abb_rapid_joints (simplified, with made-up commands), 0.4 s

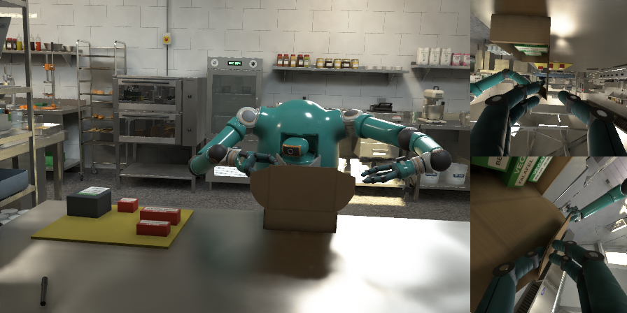R joints 48 44 -13 96 107 -47 -101, 588 -95 205, 40 91 -12, -70 38 61, 5, tips 0 -12 146, 12 13 146, -12 7 146. L joints 86 57 -66 41 -20 86 -3, 623 214 198, 1 -95 -32, 100 1 -1, 28, tips 0 23 146, 12 -22 147, -12 -22 147. Torso joints 449. Base. Camera 2137 -78 530, -98 -10 -18, -11 99 3
T_ROB_R: MoveAbsJ [48.4,44.3,-13.4,95.8,106.6,-47.3,-101.1], v10, fine, tool0;
T_ROB_R: g_MoveTo 5.3;
T_ROB_R: Set_thumb [0.0,-12.2,145.5];
T_ROB_R: Set_index [11.5,13.1,146.3];
T_ROB_R: Set_middle [-11.5,7.2,146.1];
T_ROB_L: MoveAbsJ [86.0,57.2,-65.7,41.3,-19.9,85.8,-3.3], v10, fine, tool0;
T_ROB_L: g_MoveTo 28.3;
T_ROB_L: Set_thumb [0.0,23.4,145.7];
T_ROB_L: Set_index [11.5,-22.0,146.6];
T_ROB_L: Set_middle [-11.5,-22.0,146.6];
Set_torso [449.3];
Set_base [0.0,0.0,0.0];

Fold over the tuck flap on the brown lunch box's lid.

T_ROB_R: MoveAbsJ [49.8,47.8,-14.7,98.3,108.8,-46.3,-87.6], v60, fine, tool0;
T_ROB_R: g_MoveTo 34.6;
T_ROB_R: Set_thumb [0.0,-24.3,145.6];
T_ROB_R: Set_index [11.5,31.4,146.3];
T_ROB_R: Set_middle [-11.5,22.9,146.2];
T_ROB_L: MoveAbsJ [86.0,57.2,-65.7,41.3,-19.9,85.7,-3.3], v10, fine, tool0;
T_ROB_L: Set_thumb [0.0,23.8,145.7];
T_ROB_L: Set_index [11.5,-21.9,146.6];
T_ROB_L: Set_middle [-11.5,-21.9,146.6];
Set_base [0.2,-0.2,0.0];
